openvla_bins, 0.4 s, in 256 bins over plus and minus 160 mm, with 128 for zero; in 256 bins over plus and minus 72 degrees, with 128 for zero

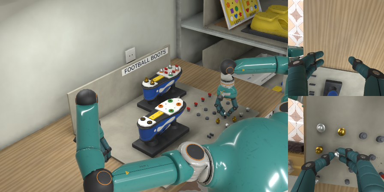R 380 76 1883, 6 86 50, -86 -21 46, 8, tips 0 -12 145, 12 12 146, -12 15 146. L -172 214 1441, 6 86 51, -81 -25 52, 62, tips 0 40 145, 12 -39 146, -12 -39 147. Base. Camera 1076, -5 -86 -50

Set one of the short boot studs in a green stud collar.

96 97 93 128 121 124 0 128 128 128 128 128 128 128 128 128 128 128 128 128 128 128 127 128 128 128 128 128 128 128 128 128 128 128 128
